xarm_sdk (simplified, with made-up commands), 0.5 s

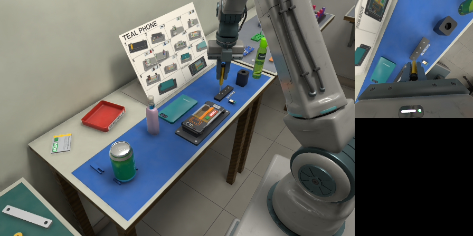R 435 -328 836, 0 1 -100, -84 -54 -1, 14. Base. Camera 120 431 1359, 41 -62 -67, -84 -55 0
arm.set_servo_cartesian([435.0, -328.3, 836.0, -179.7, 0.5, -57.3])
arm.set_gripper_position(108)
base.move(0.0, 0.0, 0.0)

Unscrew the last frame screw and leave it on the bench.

arm.set_servo_cartesian([435.3, -327.3, 827.6, -179.7, 0.4, -57.3])
arm.set_gripper_position(0)
base.move(0.1, 0.0, 0.0)
